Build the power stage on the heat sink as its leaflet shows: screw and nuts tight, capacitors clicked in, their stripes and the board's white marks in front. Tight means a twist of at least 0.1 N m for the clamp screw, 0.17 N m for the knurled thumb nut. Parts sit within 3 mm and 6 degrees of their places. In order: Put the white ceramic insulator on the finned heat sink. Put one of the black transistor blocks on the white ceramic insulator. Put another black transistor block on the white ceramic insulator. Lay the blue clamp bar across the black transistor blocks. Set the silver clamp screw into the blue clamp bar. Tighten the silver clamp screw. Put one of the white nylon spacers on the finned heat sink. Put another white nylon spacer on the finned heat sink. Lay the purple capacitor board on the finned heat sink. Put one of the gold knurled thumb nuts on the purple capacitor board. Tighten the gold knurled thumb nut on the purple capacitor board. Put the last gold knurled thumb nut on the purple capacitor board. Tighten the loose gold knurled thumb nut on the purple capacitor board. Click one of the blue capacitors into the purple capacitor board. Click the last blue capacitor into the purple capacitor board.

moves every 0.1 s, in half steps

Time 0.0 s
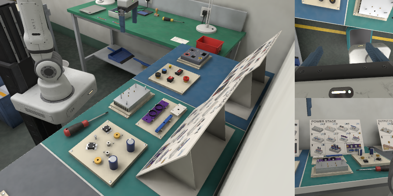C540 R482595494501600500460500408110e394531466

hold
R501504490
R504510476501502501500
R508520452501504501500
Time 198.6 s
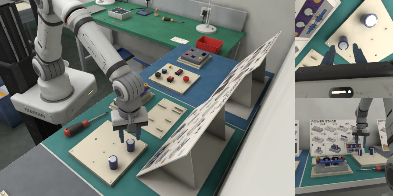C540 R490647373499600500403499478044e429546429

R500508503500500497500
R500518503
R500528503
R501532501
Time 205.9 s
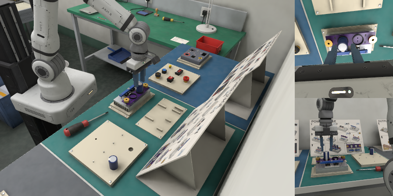C540 R496639445500600501439501421034e416534460

R481474414500484500500
R474492390500480500500
R471498379500476500500
R470500374497472500500
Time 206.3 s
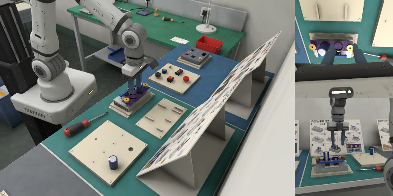C540 R492634427500600501448501414043e415534455

R471500373497470500500
R471502373497468500500
R472502374500468500500
R470502374500468500500
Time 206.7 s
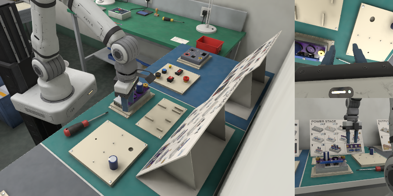C540 R486634399500600501470501405043e417536447

R471500373500468500500
R470500374497470500500
R471502376497472500500
R473504380497474500500
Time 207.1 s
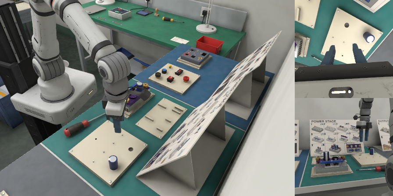C540 R480634374500600501490501400043e420540435

R474510387500476500500
R480526412500482500500
R488548443497488500500
R494558475497494500500
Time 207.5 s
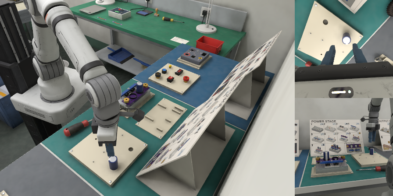C540 R476639356500600501504501400043e423546423

R497550492
R499532499
R500516500
hold
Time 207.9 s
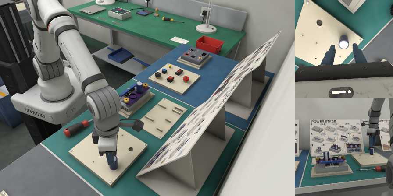C540 R476646355500600500505500400043e425548421

hold
hold
R501508501
R501516501500498500500
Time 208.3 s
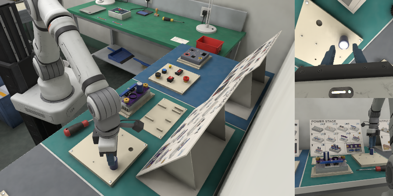C540 R476647355500600500505500400043e425548421

R501528501
R500530500
R499530501
R500522500
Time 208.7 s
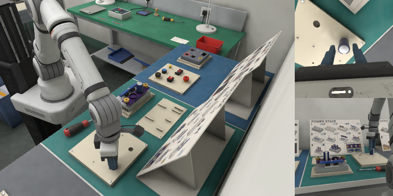C540 R476653355500600500506500400043e426550419

R500514500
hold
hold
R500500500500500500475
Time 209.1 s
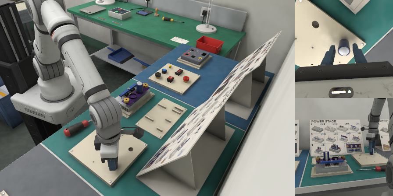C540 R476654355500600500505500400043e427550418

hold
hold
hold
hold
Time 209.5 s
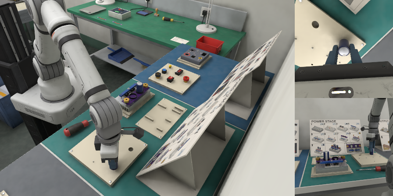C540 R476655355500600500506500400029e427550418

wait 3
R500482500
R500462500
R500432503
R500418511500504500500
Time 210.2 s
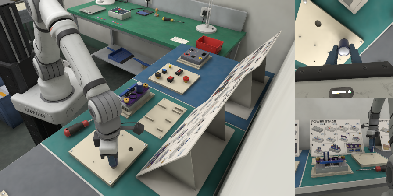C540 R476648355500600500505500400028e425548420

R506424537500508500500
R512446565500514500500
R517472596501522501500
R519490614501528501500
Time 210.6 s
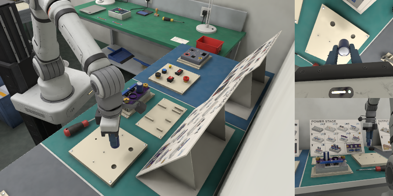C540 R478637364500600500498500400028e421542431

R520498627501532501500
R522500629500534500500
R522500629500534500500
R520500627501536499500
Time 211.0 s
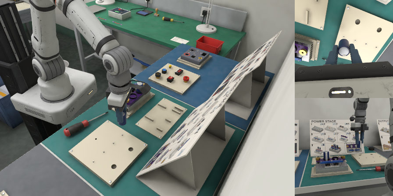C540 R482636392500600499473499404028e417537444

R520498627503536500500
R520498627503534500500
R522500626501532501500
R522500623500530500500
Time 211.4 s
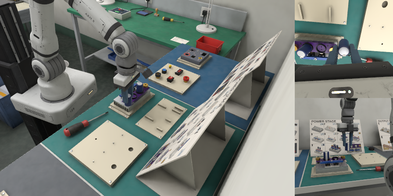C540 R486636417500600500451500413028e413534454

R520504607501524499500
R515508588501518499500
R509518554503510500500
R506524528
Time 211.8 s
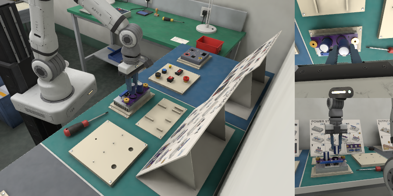C540 R489638435500600500440500420028e412533459

R503522508501502501500
R501510501500502500500
hold
hold
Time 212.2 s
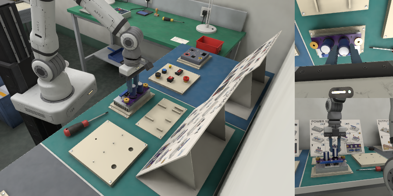C540 R489641436500600500439500421028e413534459

hold
R500500500
hold
R500502500
R500506500
R500510500
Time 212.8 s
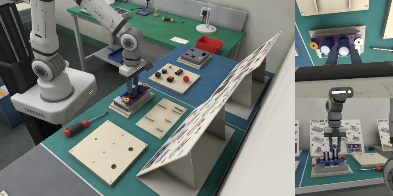C540 R489641436500600500439500421028e414534459

R500512500
R500512500
R500512500
R500512500
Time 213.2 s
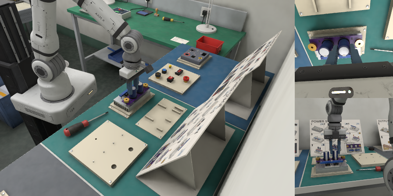C540 R489644436500600500439500421028e415534458

R500512500
R499512499
R499516499
R500518500
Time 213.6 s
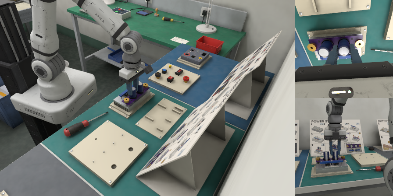C540 R489645436501600500439501421029e416534458

hold
hold
R500506500
R500498500
R499496501
